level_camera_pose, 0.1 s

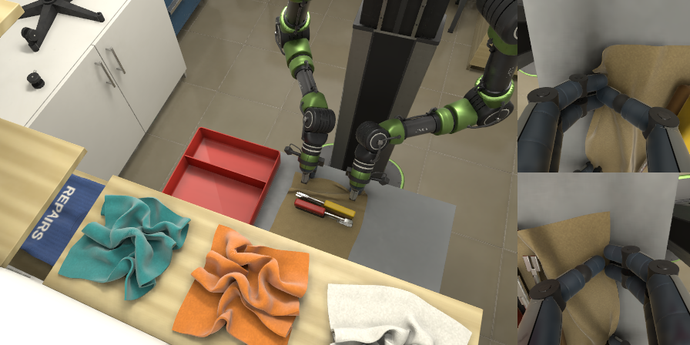R 78 1166 618, 0 100 0, 38 0 92, 0, tips 0 -8 145, 12 8 147, -12 8 147. L 226 1168 554, 0 100 0, -38 0 -92, 0, tips 0 1 139, 12 -5 143, -12 -4 143. Base. Camera 1183, -7 88 48, 100 8 0
R520791405500600500538500592000t500500500i500500500m500500500 L556792389500600500462500408000t500500500i500500500m500500500 B500500500

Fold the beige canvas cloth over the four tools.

R520792405500600500538500592000t500504500i500495500m500495500 Lt500492497i500508497m500508497
